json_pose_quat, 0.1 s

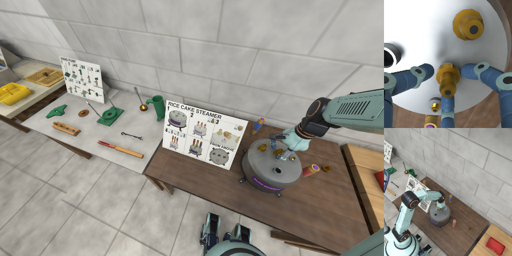R 413 -49 201, 0 0 -100, 98 -22 0, 39, tips 0 -28 146, 24 14 147, -24 14 146. Base. Camera 44 235 723, 56 20 -81, 34 -94 0
{"arm": {"position": [0.413, -0.049, 0.201], "rotation": [0.001, -0.781, -0.625, 0.001], "gripper": 0.039, "thumb": [0.000, -0.028, 0.146], "index": [0.024, 0.014, 0.147], "middle": [-0.024, 0.014, 0.146]}, "base": [0.000, 0.000, 0.000]}

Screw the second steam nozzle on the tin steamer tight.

{"arm": {"position": [0.412, -0.048, 0.193], "rotation": [0.001, -0.775, -0.632, 0.000], "gripper": 0.031, "thumb": [0.000, -0.024, 0.146], "index": [0.020, 0.012, 0.147], "middle": [-0.020, 0.012, 0.146]}}
